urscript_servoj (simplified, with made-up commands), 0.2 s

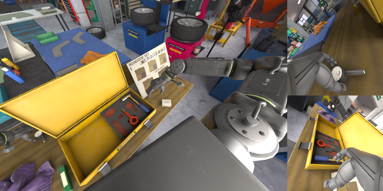R joints 86 88 -103 122 109 -48 -49, 378 -284 951, 0 0 -100, 34 94 0, 62, tips 13 2 104, 20 76 105, 5 77 105, -8 34 55, -18 33 50. L joints 42 52 -46 57 96 -53 -56, 571 412 821, 0 0 -100, -77 63 0, 58, tips 13 -4 105, 20 -75 105, 5 -75 105, -8 -34 56, -18 -33 50. Torso joints 753. Base. Head -31 54. Camera 116 -38 1414, 50 -31 -81, -52 -85 0
right: servoj([1.5065, 1.5417, -1.7976, 2.1280, 1.8996, -0.8325, -0.8539])
right: rq_move(60)
right: set_thumb([0.013, 0.002, 0.104])
right: set_index([0.020, 0.076, 0.105])
right: set_middle([0.005, 0.077, 0.105])
right: set_ring([-0.008, 0.034, 0.055])
right: set_little([-0.018, 0.033, 0.050])
left: servoj([0.7291, 0.9045, -0.7957, 0.9884, 1.6780, -0.9252, -0.9855])
left: rq_move(72)
left: set_thumb([0.013, -0.004, 0.105])
left: set_index([0.020, -0.075, 0.105])
left: set_middle([0.005, -0.075, 0.105])
left: set_ring([-0.008, -0.034, 0.056])
left: set_little([-0.018, -0.033, 0.050])
set_torso([0.753])
set_base([0.000, 0.000, 0.0000])
set_head([-0.5490, 0.9375])

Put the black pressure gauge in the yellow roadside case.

right: set_little([-0.017, 0.033, 0.049])
left: servoj([0.7291, 0.9040, -0.7961, 0.9878, 1.6767, -0.9246, -0.9855])
left: rq_move(94)
left: set_thumb([0.013, -0.008, 0.105])
left: set_index([0.020, -0.070, 0.105])
left: set_middle([0.005, -0.070, 0.105])
left: set_little([-0.017, -0.032, 0.050])
set_base([0.000, 0.000, -0.0001])
